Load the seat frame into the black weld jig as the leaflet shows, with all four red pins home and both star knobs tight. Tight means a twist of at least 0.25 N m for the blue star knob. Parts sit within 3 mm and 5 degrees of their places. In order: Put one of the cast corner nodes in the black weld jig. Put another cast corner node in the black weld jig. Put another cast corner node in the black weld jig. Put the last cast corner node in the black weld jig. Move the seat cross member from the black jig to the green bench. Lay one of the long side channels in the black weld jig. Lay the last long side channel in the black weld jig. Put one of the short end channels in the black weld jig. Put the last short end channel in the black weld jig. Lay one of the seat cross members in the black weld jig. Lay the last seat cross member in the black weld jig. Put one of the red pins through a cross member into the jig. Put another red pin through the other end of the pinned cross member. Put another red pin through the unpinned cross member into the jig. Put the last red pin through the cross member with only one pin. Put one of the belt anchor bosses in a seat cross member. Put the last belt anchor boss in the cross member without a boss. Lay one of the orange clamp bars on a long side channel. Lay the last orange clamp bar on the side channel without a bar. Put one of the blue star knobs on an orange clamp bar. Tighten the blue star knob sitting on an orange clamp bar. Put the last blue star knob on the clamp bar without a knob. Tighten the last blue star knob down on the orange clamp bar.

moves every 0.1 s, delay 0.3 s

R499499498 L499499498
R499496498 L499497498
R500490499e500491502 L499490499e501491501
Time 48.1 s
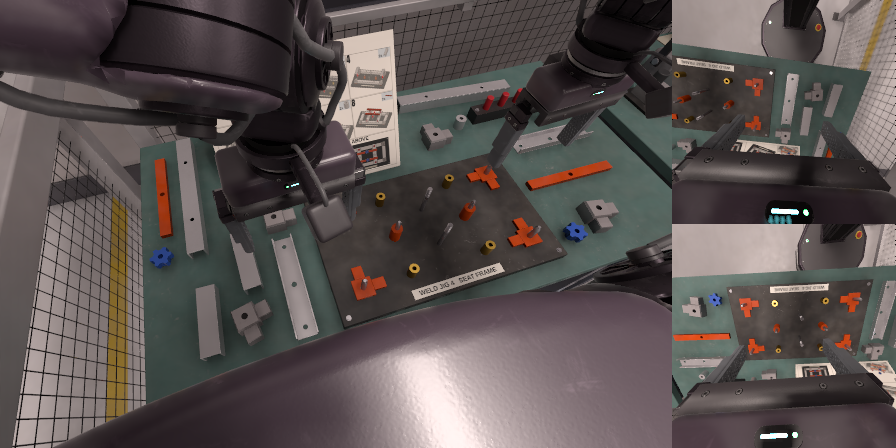C560 R570590328500600500406500466110e608502266 L490585294500600500406500466110e428487253 E480560

R500482499e500482502 L500482499e501482502
R499476498e499477502 L500476498e501478501
R499474498e499477500 L499475498e501478499
R499474498e499478500 L499475498e501479499
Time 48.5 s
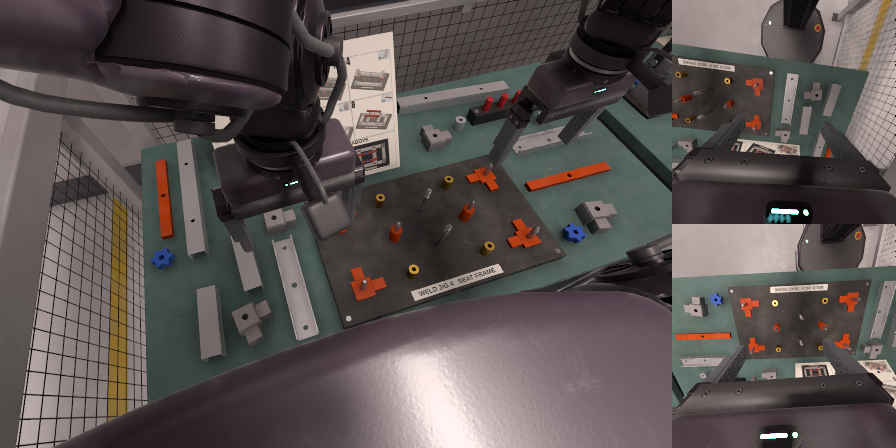C560 R570590329500600500406500466110e608502265 L490584294500600500406500466110e428487253 E480560

R499478498e499480502 L499478498e501480501
R499480499e500480503 L500480499e501480502
R500482499e500480503 L500483499e502481503
R500488499e501483504 L499488499e502484505
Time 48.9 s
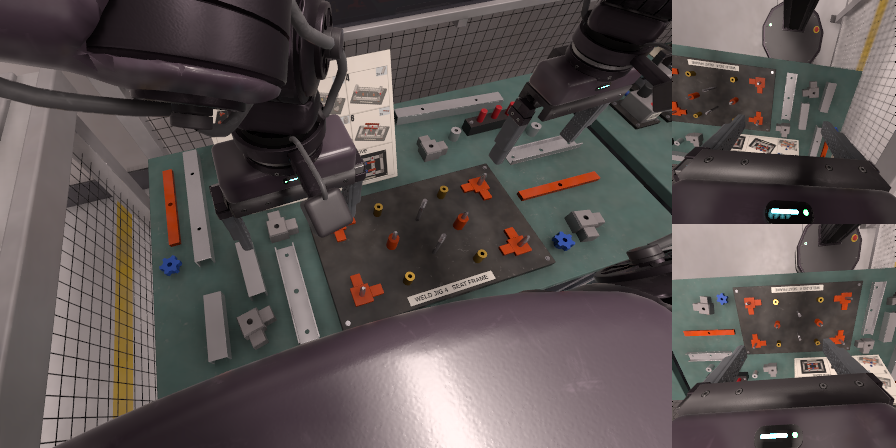C560 R570588328500600500406500466110e608501265 L490583294500600500406500466110e428487252 E480560

L499495498
hold
hold
hold
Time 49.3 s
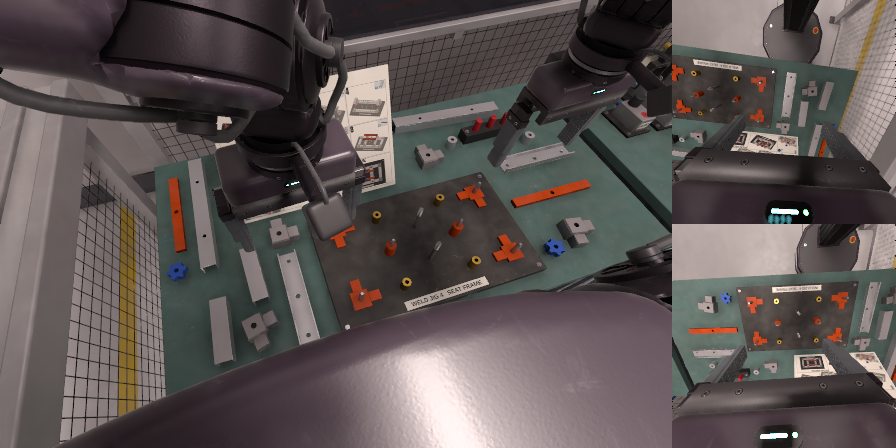C560 R570591329500600500406500466110e608502266 L490585294500600500406500466110e428488254 E480560

hold
hold
R500499498
R501500499501500501500
R503502500501500502500
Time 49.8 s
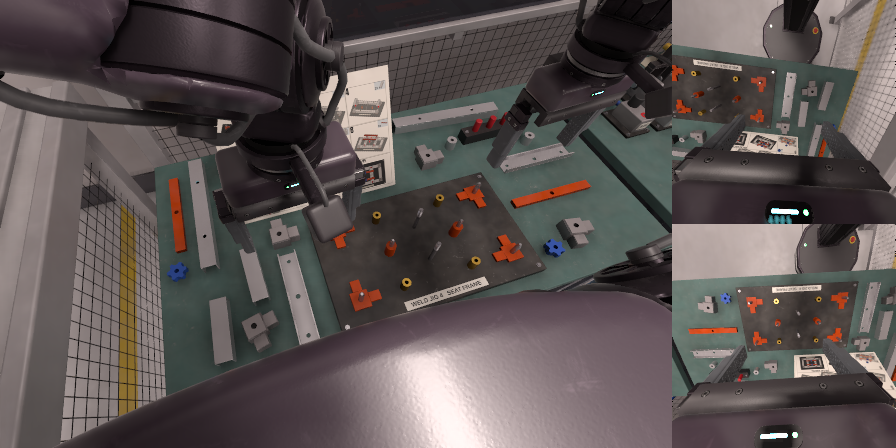C560 R570590328500600500406500466110e608502266 L490585294500600500406500466110e428487253 E480560

R505505500501499504500e509511498
R506507500501499505500e512516497
R506509500502499505500e513518497
R506511501502498505500e514520497
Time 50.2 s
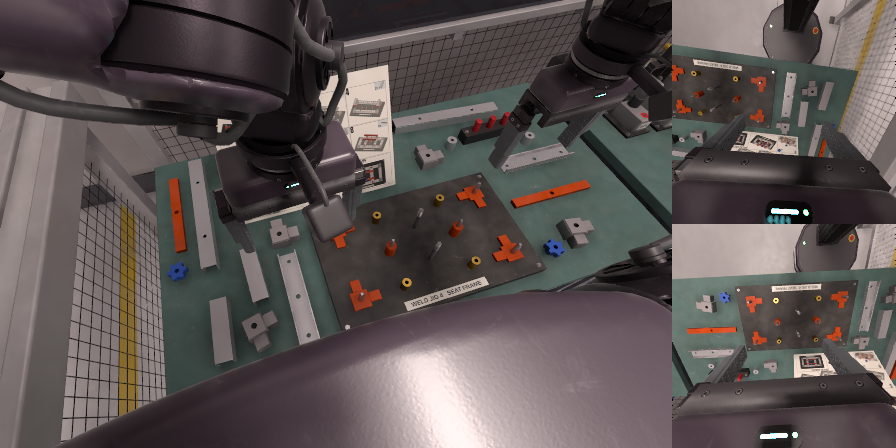C560 R572592329496600501406497465110e611504264 L491585294500600500406500466110e429487253 E480560

R504514501502497506500e514523498
R502517500501496507500e515526499
R499520500501494507500e515529501
R495523501502492507500e514532504
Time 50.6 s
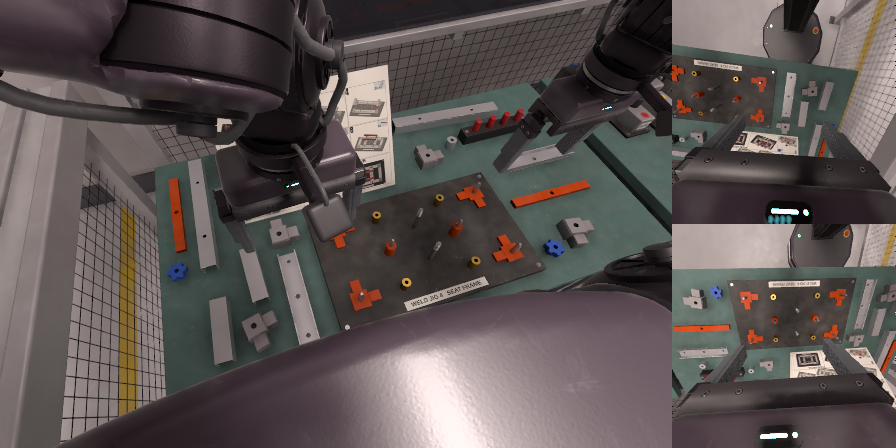C560 R574598330486599503408488462110e617513262 L490585294500600500406500466110e428487253 E480560

R491525501502491507500e512534507
R487526501502489507500e510534509
R482527500502487506500e507535513
R478527500502486505500e504533517
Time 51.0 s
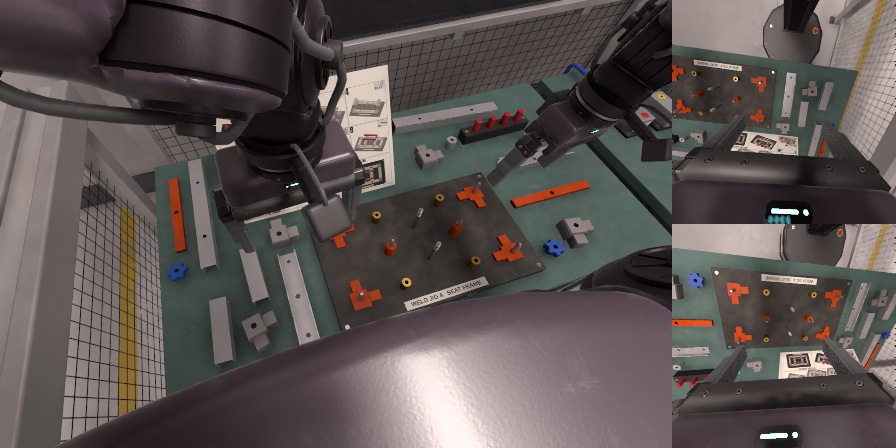C560 R573607331476597503414480452110e623527263 L490585294500600500406500466110e428487253 E480560

R476527500502484504500e501531521
R474526501503482503500e498528524
R473524501503481502500e495523527
R474522500504480500500e492519529
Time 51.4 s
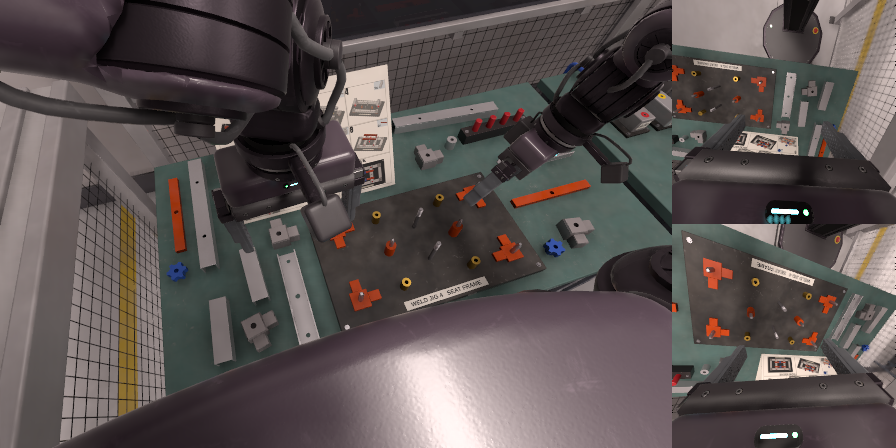C560 R562621332467594498432475431110e624541270 L490585294500600500406500466110e428487253 E480560

R476520500504479498500e490515528
R479517501505479497500e488512528
R483515501505479496500e487507528 Le502501502
R487512503505479494500e487502527
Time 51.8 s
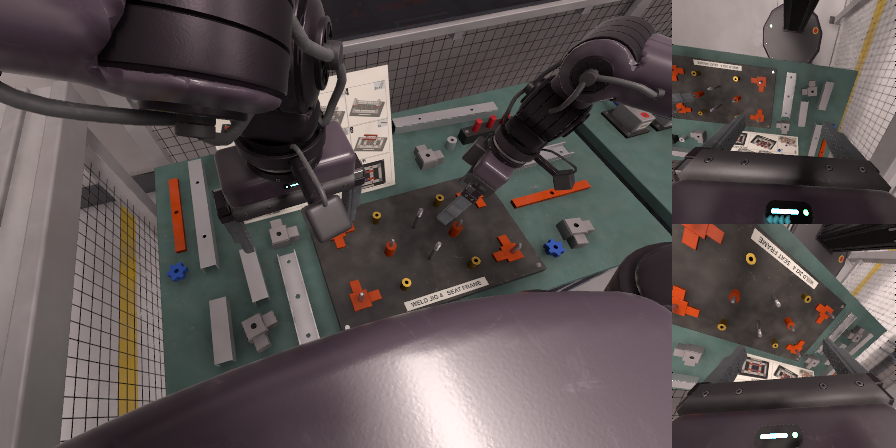C560 R552631333469595493456479412110e621550281 L490585294500600500406500466110e428487253 E480560

R491510506506478493500e485497528
R495509506506481492500e485493524 Le502500502
R499507506505483492500e486492520
R502503507505485492500e487491517
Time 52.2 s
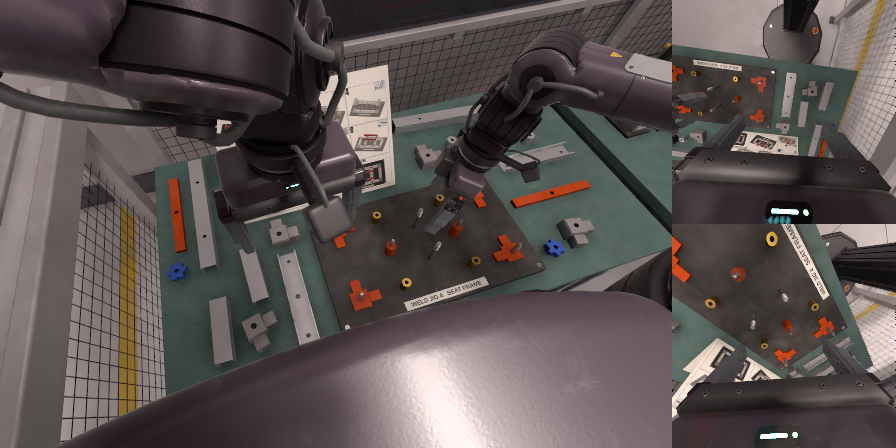C560 R547637335480598492484489402110e616551293 L490585294500600500406500466110e428488253 E480560

R504502507505487492500e488490515
R505501507504489493500e491491512
R506500506503491494500e491492510
R505499505503493495500e494492507
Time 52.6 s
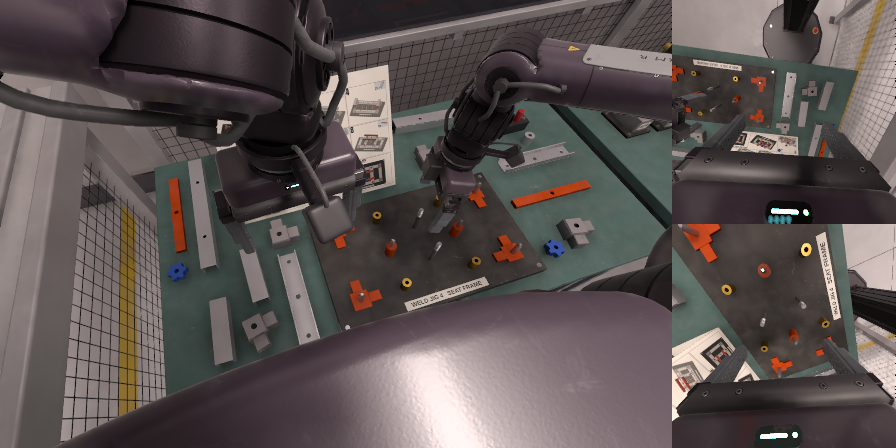C560 R548639338491600496504496400110e611547300 L491585293500600500406500466110e428487253 E480560

R504498503502495496500e494494506
R502499501501497498500
R500499500501499499500
hold
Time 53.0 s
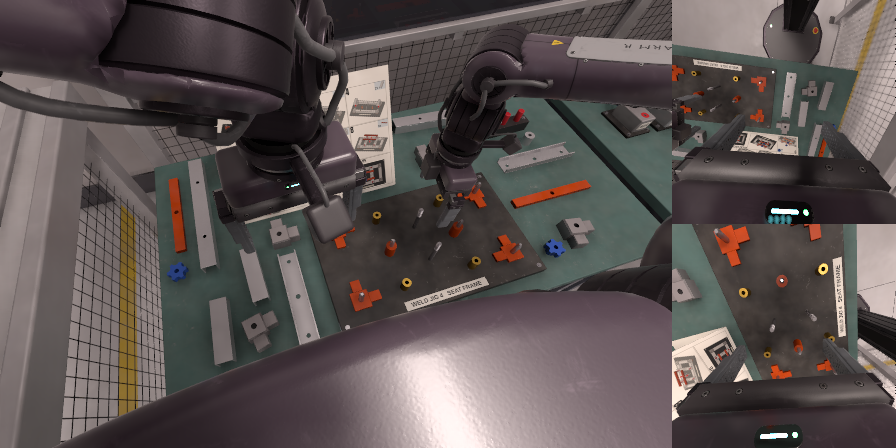C560 R551639341500600500516500401110e608544303 L491585293500600500406500466110e428487253 E480560

hold
hold
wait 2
R499498497
hold
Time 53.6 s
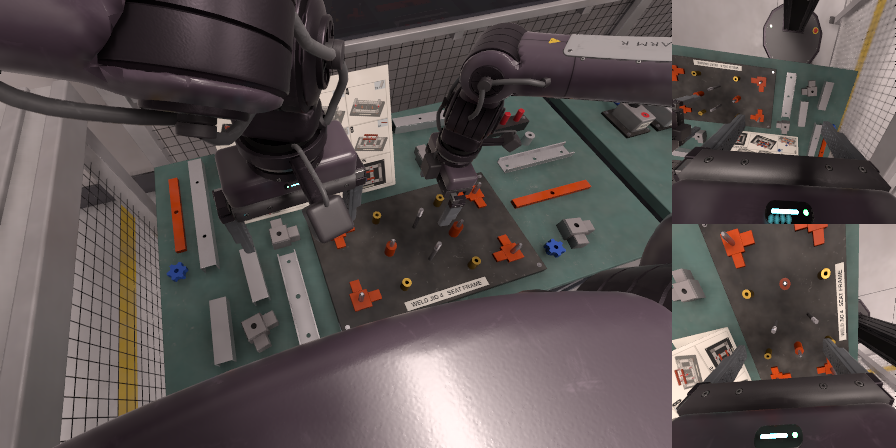C560 R551639341500600500516500401110e608544303 L491585293500600500406500466110e428487253 E480560

hold
hold
B499499500
B497493499
B494485499
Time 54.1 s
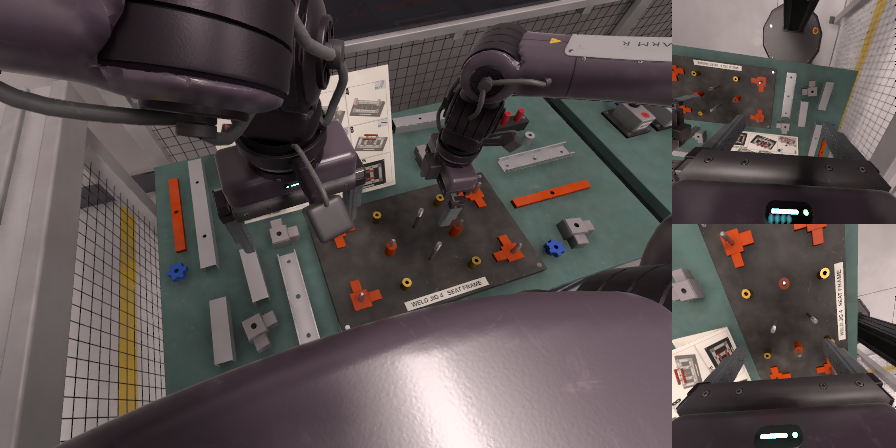C560 R550638341500600500516500401110e608544303 L491585293500600500406500466110e428487253 E480560

B491475498
B487467497
B484460496
B481455496
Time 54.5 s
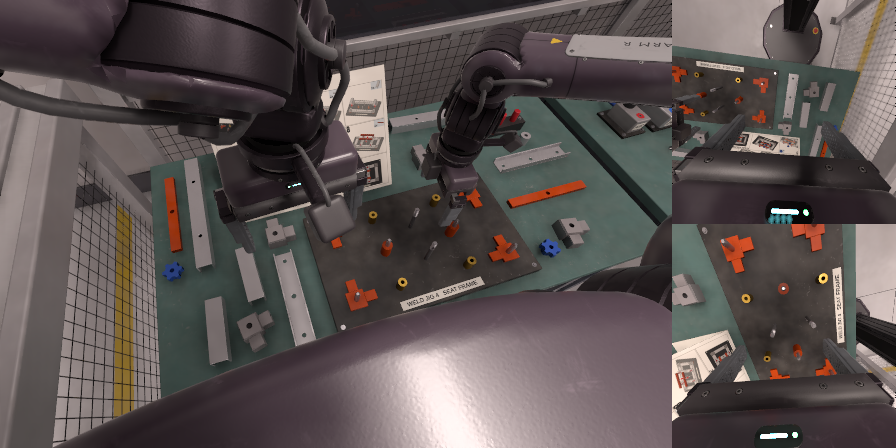C560 R552638341501600500516500401110e611544303 L491585293500600500406500466110e431487253 E480560

B480451496
B479449496
B479448496
B480449495
